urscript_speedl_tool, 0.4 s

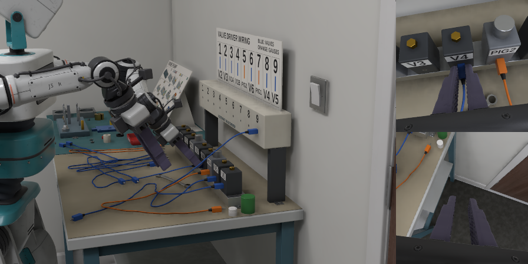R -92 405 1329, 45 86 23, 47 0 -88, 23. L -14 562 1833, 61 77 18, 28 0 -96, 13. Base. Camera 626, 0 24 97, 100 2 0

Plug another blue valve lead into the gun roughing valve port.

speedl(in_tool([0.000, 0.000, 0.000, 0.00, 0.00, 0.00]), a=5) # right
rq_move(209) # right
speedl(in_tool([-0.015, -0.001, -0.014, 0.00, -0.01, 0.00]), a=5) # left
rq_move(209) # left
set_base([0.000, 0.000, 0.000])
